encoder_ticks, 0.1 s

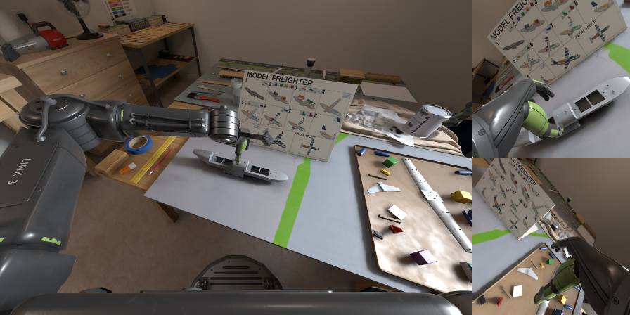R joints -33 81 78 107 89 -99 8, 338 -501 311, 0 0 -100, 100 0 0, 96, tips 15 -12 123, 23 106 124, 6 106 125, -10 40 66, -21 39 60. L joints 95 22 -98 108 56 -70 76, 477 -21 115, 0 0 -100, -95 32 0, 62, tips 15 -9 124, 24 -85 125, 6 -85 125, -10 -40 66, -22 -39 59. Torso joints 276. Base. Head 0 49. Camera 99 -3 533, 65 0 -76, 0 -100 0
1678,2973,2933,3262,3065,927,2141,96,15,-12,123,23,106,124,6,106,125,-10,40,66,-21,39,60,3126,2293,931,3274,2690,1251,2912,62,15,-9,124,24,-85,125,6,-85,125,-10,-40,66,-22,-39,59,276,0,0,2048,2047,2608

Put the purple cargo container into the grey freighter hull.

1677,2973,2933,3262,3065,927,2141,96,15,-12,123,23,106,124,6,106,125,-10,40,67,-21,39,60,3115,2293,925,3274,2675,1255,2918,62,15,-8,124,23,-85,125,7,-85,125,-10,-40,66,-22,-40,60,276,0,0,2048,2047,2608
